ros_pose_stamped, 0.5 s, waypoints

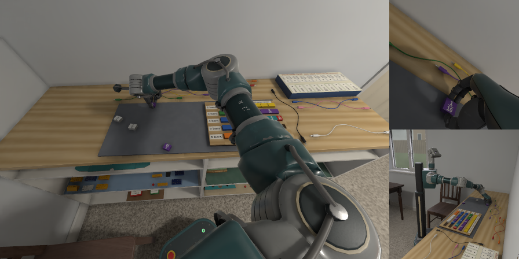R 722 -157 26, 3 -3 -100, 84 -55 4, 27, tips 15 25 124, 24 68 125, 6 68 125, -10 40 66, -21 39 60. Base. Head -32 52. Camera 118 -43 543, 52 -32 -79, -53 -85 0
pose: {position: {x: 0.7225, y: -0.1572, z: 0.0260}, orientation: {x: 0.879, y: 0.476, z: 0.008, w: 0.019}}
gripper: {position: 0.0273}
thumb: {thumb_x: 0.0151, thumb_y: 0.0254, thumb_z: 0.1236}
index: {index_x: 0.0235, index_y: 0.0678, index_z: 0.1251}
middle: {middle_x: 0.0060, middle_y: 0.0677, middle_z: 0.1250}
ring: {ring_x: -0.0098, ring_y: 0.0402, ring_z: 0.0658}
little: {little_x: -0.0215, little_y: 0.0389, little_z: 0.0597}
base: {forward: 0.0000, left: 0.0000, turn_left: 0.000}
head: {pan: -0.558, tilt: 0.910}

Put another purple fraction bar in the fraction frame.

pose: {position: {x: 0.7221, y: -0.1573, z: 0.0489}, orientation: {x: 0.879, y: 0.476, z: 0.008, w: 0.019}}
gripper: {position: 0.0078}
thumb: {thumb_x: 0.0161, thumb_y: 0.0379, thumb_z: 0.1217}
index: {index_x: 0.0226, index_y: 0.0619, index_z: 0.1243}
middle: {middle_x: 0.0060, middle_y: 0.0618, middle_z: 0.1233}
ring: {ring_x: -0.0098, ring_y: 0.0402, ring_z: 0.0638}
little: {little_x: -0.0215, little_y: 0.0389, little_z: 0.0577}
